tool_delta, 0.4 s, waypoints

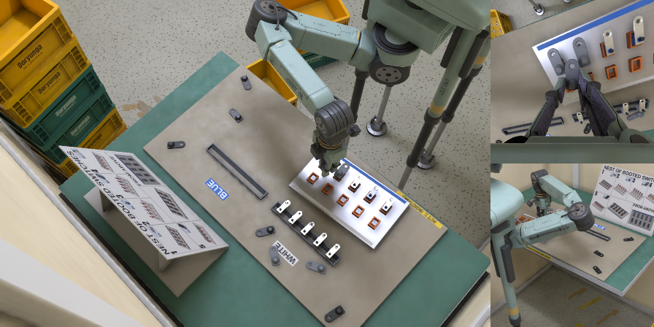R 118 1282 611, -1 100 0, 47 1 -88, 22. Base. Camera 1376, -7 90 44, 100 8 0

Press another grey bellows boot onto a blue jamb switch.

R538555500500501467490 B500500500
